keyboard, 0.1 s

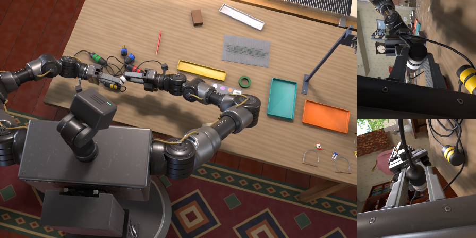R -133 1461 709, -97 15 21, 14 99 -6, 29. L -182 1463 686, 96 10 -25, -6 99 13, 27. Base. Camera 1571, 5 94 34, 100 -5 0

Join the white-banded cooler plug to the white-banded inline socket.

R> d2 w1 x28 L> a2 s2 x27
